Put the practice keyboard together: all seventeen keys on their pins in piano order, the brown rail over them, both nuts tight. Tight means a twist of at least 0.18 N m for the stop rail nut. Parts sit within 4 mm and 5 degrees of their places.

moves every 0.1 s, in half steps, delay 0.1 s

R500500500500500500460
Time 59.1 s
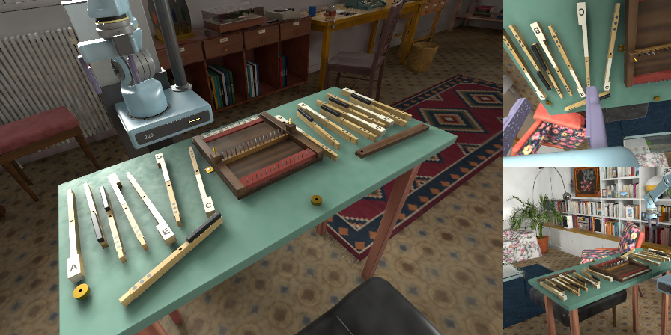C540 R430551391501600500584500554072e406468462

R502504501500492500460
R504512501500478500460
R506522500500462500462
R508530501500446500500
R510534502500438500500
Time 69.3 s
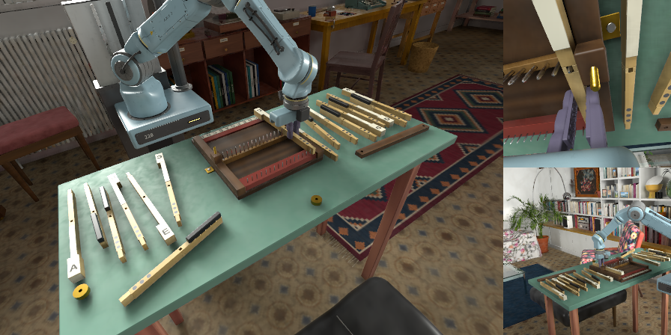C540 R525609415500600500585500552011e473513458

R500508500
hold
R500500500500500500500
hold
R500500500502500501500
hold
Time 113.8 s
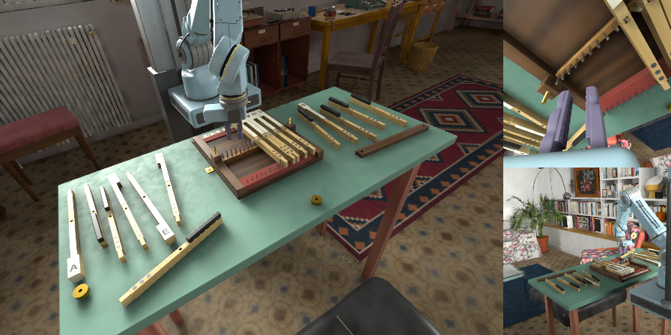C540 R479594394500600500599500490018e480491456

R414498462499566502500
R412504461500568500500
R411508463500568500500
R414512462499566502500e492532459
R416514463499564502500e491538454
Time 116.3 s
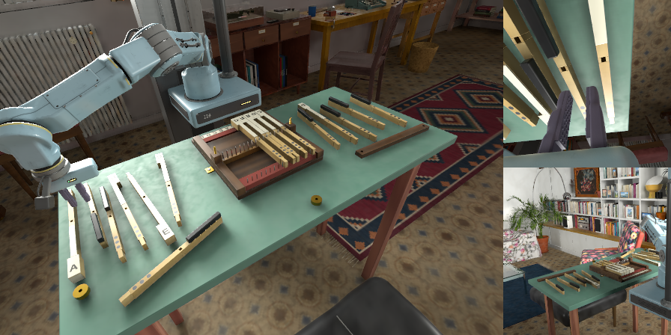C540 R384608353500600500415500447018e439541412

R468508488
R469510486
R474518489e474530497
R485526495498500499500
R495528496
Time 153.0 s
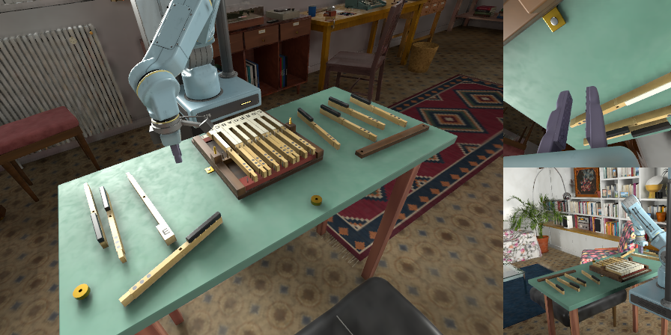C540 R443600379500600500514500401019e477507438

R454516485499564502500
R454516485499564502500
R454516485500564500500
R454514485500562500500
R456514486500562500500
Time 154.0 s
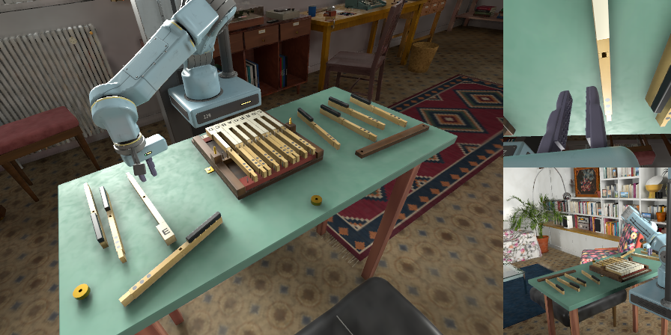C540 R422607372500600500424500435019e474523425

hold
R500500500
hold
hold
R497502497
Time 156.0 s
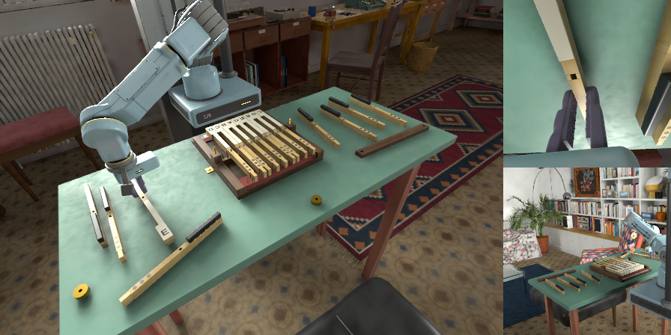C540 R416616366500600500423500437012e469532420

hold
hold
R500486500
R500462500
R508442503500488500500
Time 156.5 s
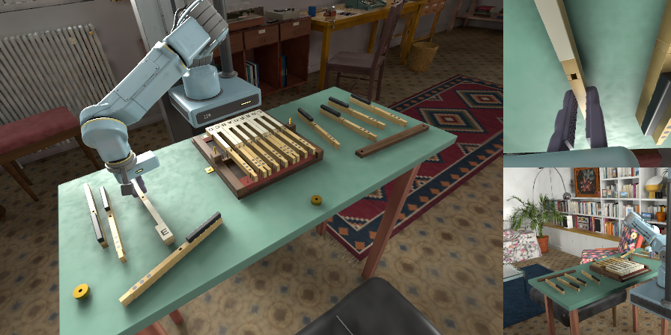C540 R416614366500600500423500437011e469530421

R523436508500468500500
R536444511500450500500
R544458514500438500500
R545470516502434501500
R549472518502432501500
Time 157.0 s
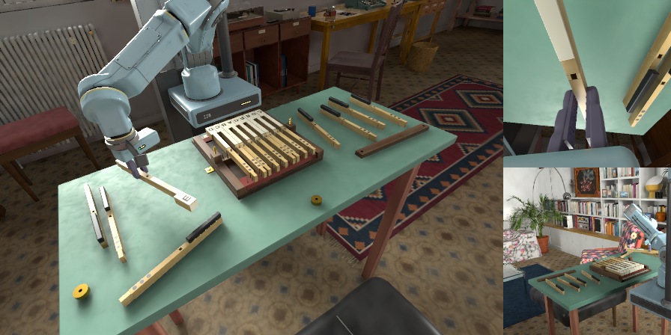C540 R425599370499600500460499408011e471515429

R549472518501432498500
R548472515501432498500
R547472517500432500500
R550474516500432500500e509464533
R547480517500432500500
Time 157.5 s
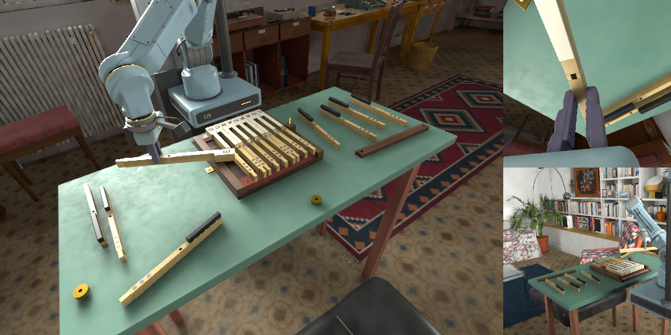C540 R437592374500600499517499401011e472503439

R550490516502432501500
R547496517500434500500
R549500518500432500500
R547500517500432500500
R548500515500434500500
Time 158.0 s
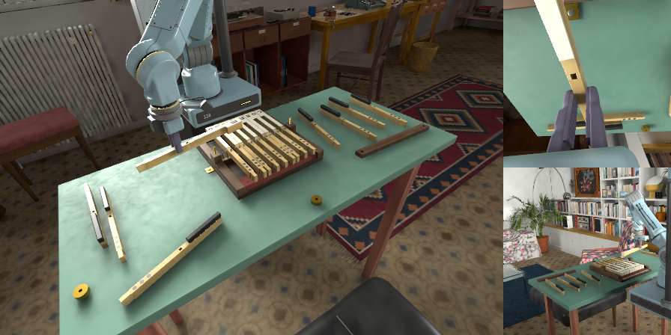C540 R450591379499600499573500432011e472496445

R548498515500434500500
R547500517500432500500
R547500517500432500500
R549500518500432500500
R549500518501432498500
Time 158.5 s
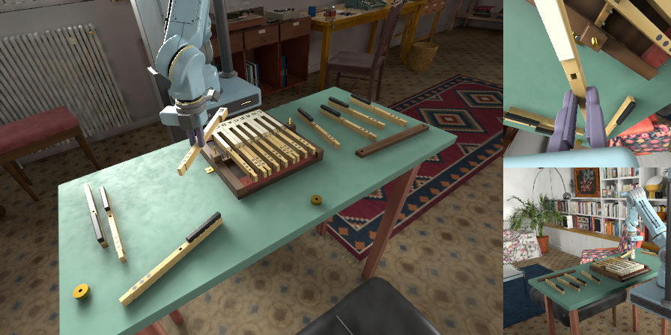C540 R465591384500600498600500496011e471491450

R547500517501434498500
R545504516500434500500
R545512516498436499500
R534528512498454499500
R515544505500478500500
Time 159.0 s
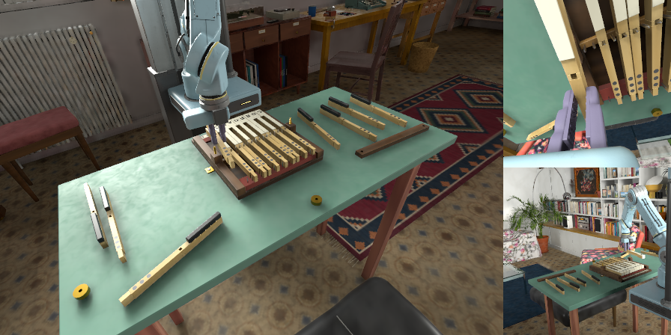C540 R476593388501600498587500549011e470490451

R504542501
R500526500
R500510500
R500502500500500500500
R500500500
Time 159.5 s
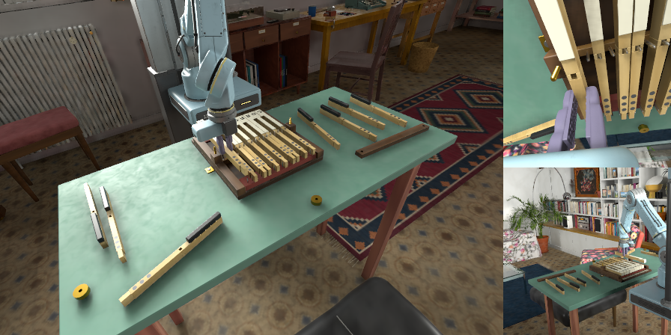C540 R477600388501600498585500553011e471493448

hold
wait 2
R498504499
R498508499
R500510500
R500510500
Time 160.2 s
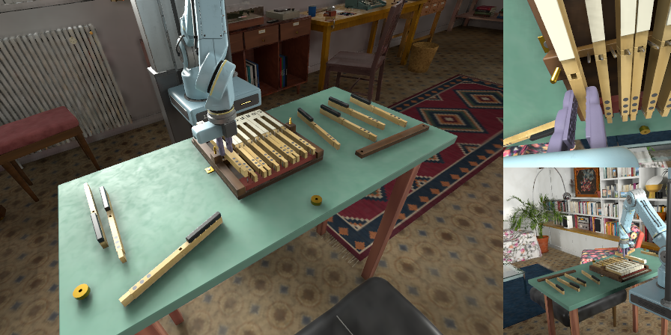C540 R477602388501600498585500553011e471494447

R500510500
R500510500
R500510500
R498510499500502500500
R498510499e508506496
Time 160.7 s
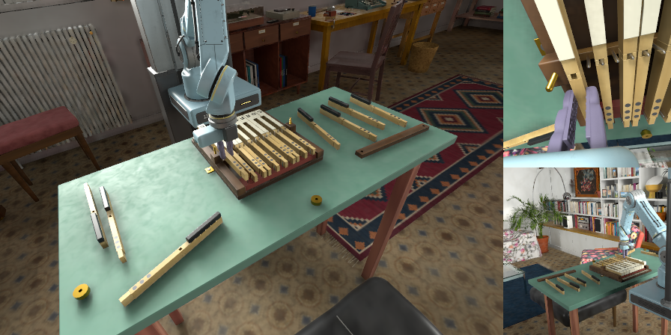C540 R476605388501600498585500552011e471495445

R500510500
R500510500502500501500
R500510500
R500510500
R500510500
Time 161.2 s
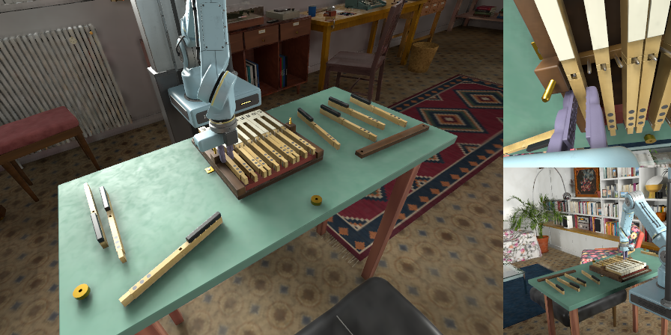C540 R476607388501600499585500552011e473497444

R500510500502500501500
R500508500
hold
hold
R500504500500500500510
R500504500500500500507
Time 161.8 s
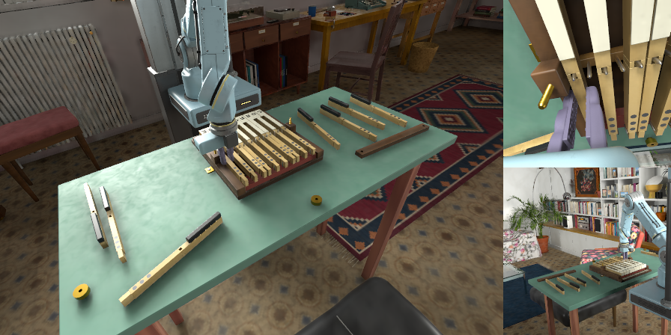C540 R476609388500600500585500552013e473498443

hold
hold
R500494500
R502474501
R510456508
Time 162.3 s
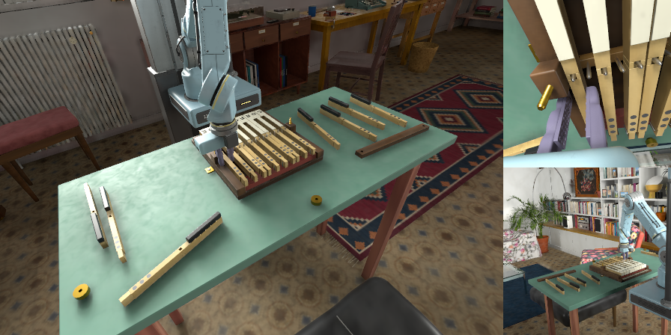C540 R477607388500600500585500552019e473497444

R535454528500498500497
R561464548
R577476562
R582482566
R586484568
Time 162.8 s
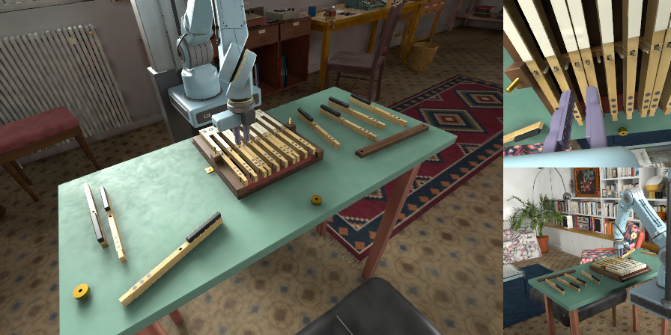C540 R493598401500600500585500553016e479490457

R586484568
R586486568
R586486568
R584488567500498500500
R587490570e542500554
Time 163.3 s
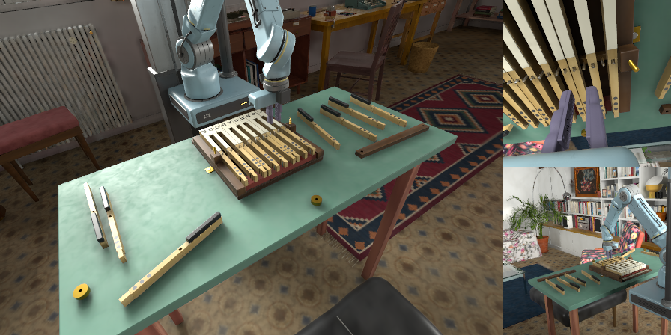C540 R516594419500600500585500553016e489487471

R586496568e543506550
R588504568e542510543
R584514567
R583522564
R584528567
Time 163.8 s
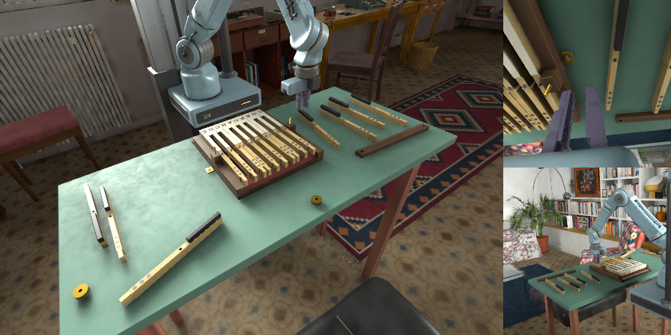C540 R539596438500600500584500554016e500490483

R584530567500498500500
R584530567
R585530565
R581528564500500500500
R574526559
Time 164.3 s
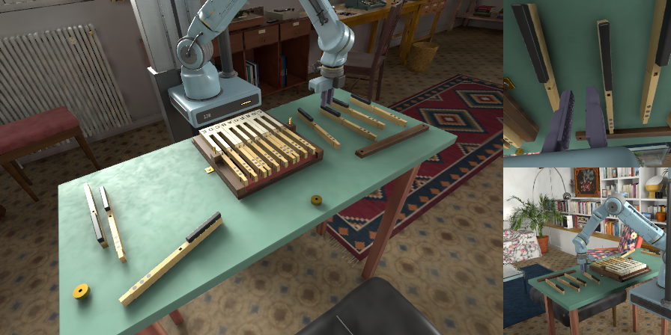C540 R562604456500600500584500554016e514499492

R561522550
R545518535
R525510520
R514506509
hold
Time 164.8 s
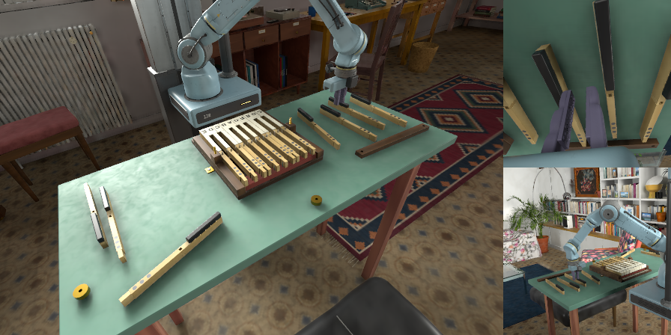C540 R573608464500600500584500554016e520505497

hold
R501500503
R510500508
R520500514
R530504517500502500500
R532508518
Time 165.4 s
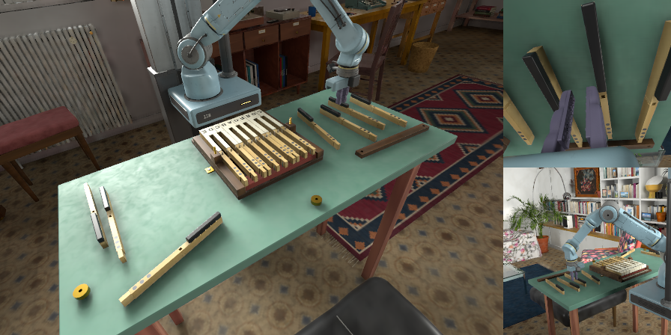C540 R576608466500600500584500554016e521507499

R519518511
R507524505
R502520501
R500510500
hold
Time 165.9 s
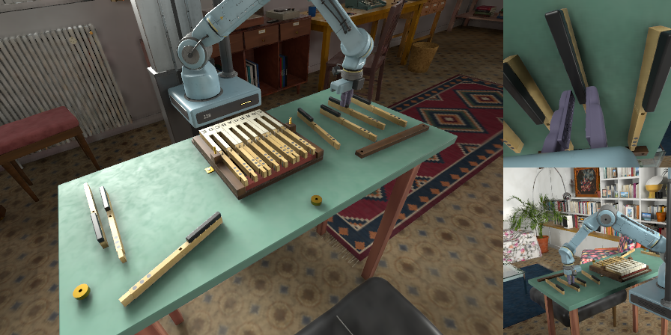C540 R579612468500600500584500554016e524511499

R500502500
R500502500499500502484
hold
R500500500500500500500
hold
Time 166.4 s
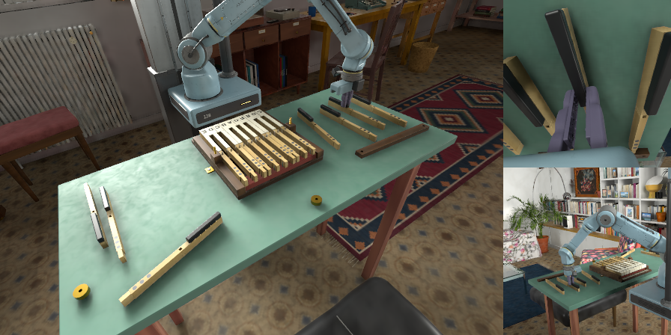C540 R579613468500600500584500554011e524511499

hold
hold
R500496500
R500476500
R496454499
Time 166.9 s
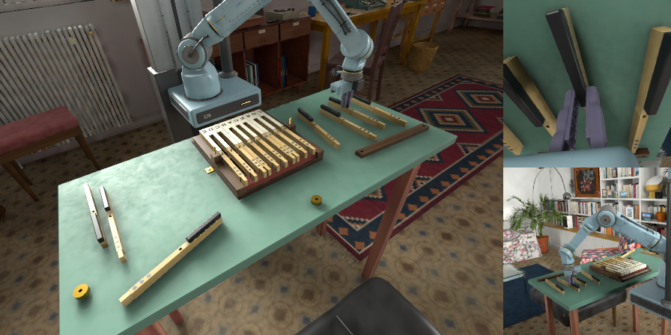C540 R579612468500600500584500553010e524510499

R479442488
R456442473
R430452458
R415466448498500499500e451448482
R409476446e452454480
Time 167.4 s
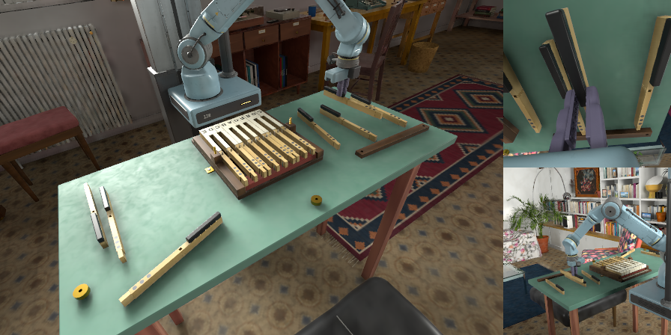C540 R568599462500600500584500554010e513497497

R407476445e449456475
R407476445e446460472
R407476445498500499500e446462474
R407476445
R407474445
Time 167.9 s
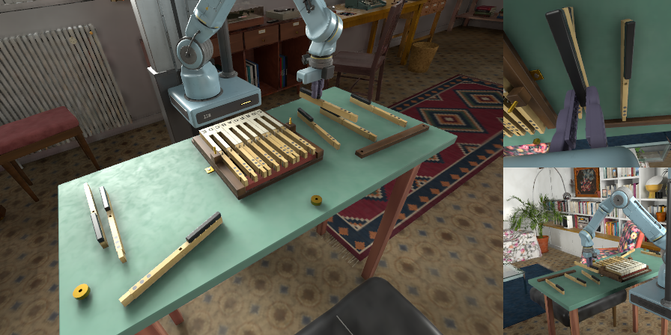C540 R543592447501600499584500554010e498486489

R409478446
R411482446
R413496447
R421512454498500499500
R444532467
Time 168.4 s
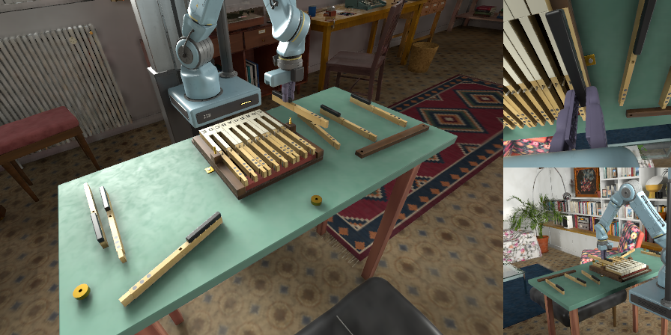C540 R518589432501600498584500554010e486481481

R468540482
R488532491
R495516496
R498506499
hold
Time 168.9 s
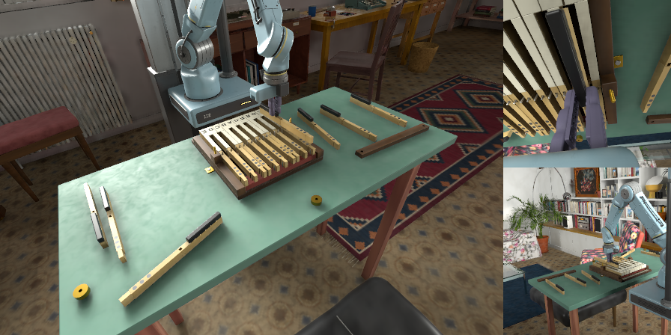C540 R512596428501600498584500554010e487483476

hold
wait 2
R502502501501502498500
R502506501
R502510501
R500512500
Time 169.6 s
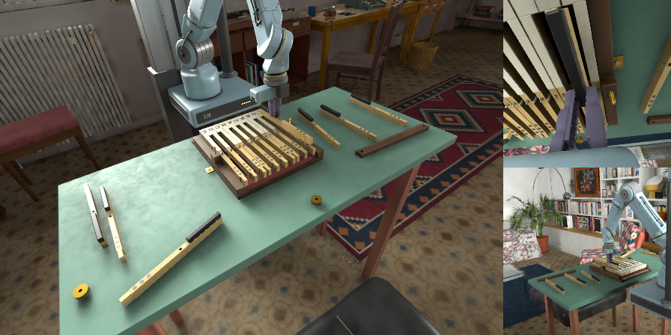C540 R512597428502600498585500553010e487484475

R500512500
R500510500
R499510502
R500510500
R500510500
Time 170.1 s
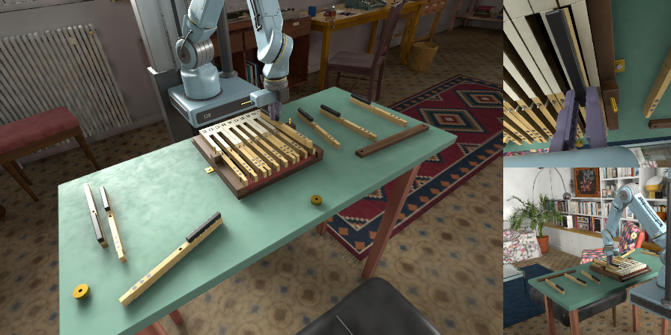C540 R512600429502600498585500553010e489485474

R500510500
R500510500
R501510498501500503500
R501510498
R500508500502500501500
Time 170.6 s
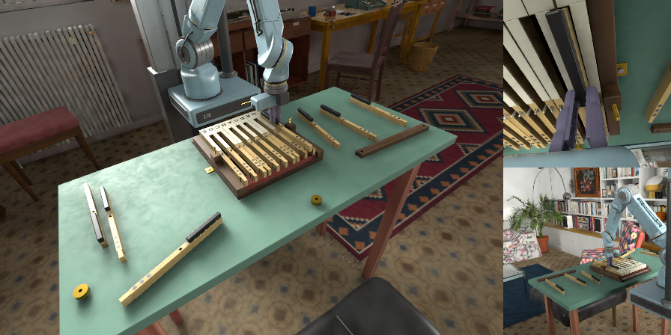C540 R512603428501600498585500553010e491487472

R500508500502500501500
R500508500
R500508500
R500506500
R500502500
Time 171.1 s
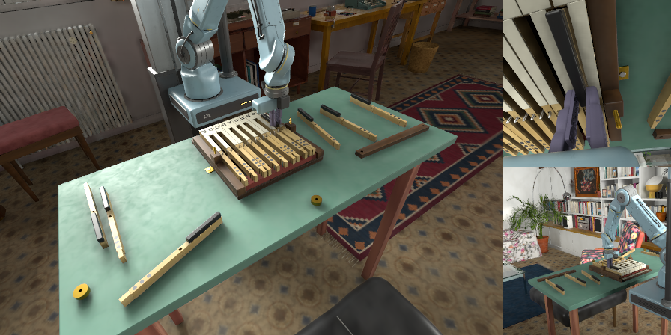C540 R512606428500600500585500553010e491489471

hold
hold
R500500500500500500510
R500500500500500500506
hold
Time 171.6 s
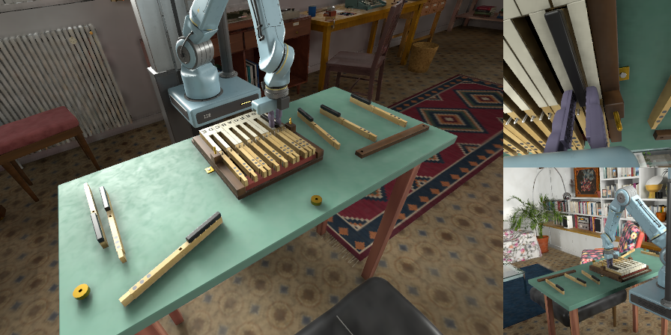C540 R512606428500600500585500553020e491489471

hold
R500498500
R502482501
R508462503
R531454515
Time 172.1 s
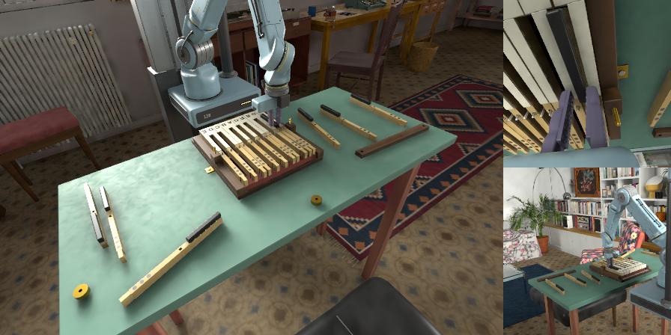C540 R513602429500600499585500553016e490487473

R557458529
R578466537500502500500
R585478542e537508543
R590496544500502500500
R592512544500502500500
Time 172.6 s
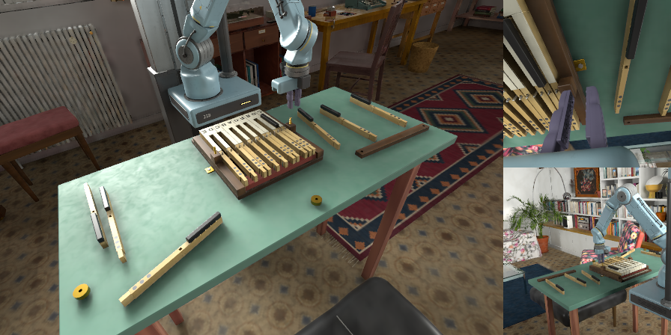C540 R533594439500600500586500552016e497487484

R589520543500502500500
R590522544500502500500
R590520544500502500500
R590520544500502500500
R590520544500502500500
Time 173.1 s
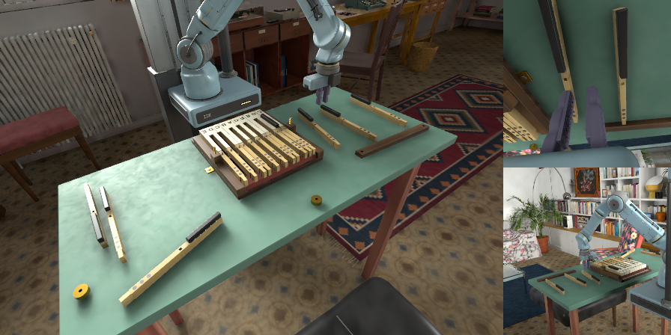C540 R558600451500600500587500550016e511496491

R589520543
R589520543501502498500
R589520543
R587520542500502500500
R584520539500502500500
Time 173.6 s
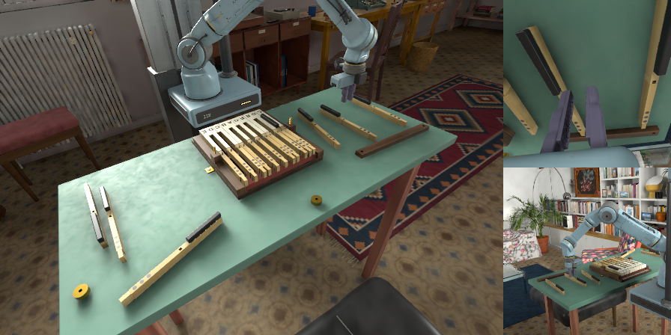C540 R584605464500600500588500548016e524510498

R567516533
R547512523
R527508514
R515504505500502500500
hold
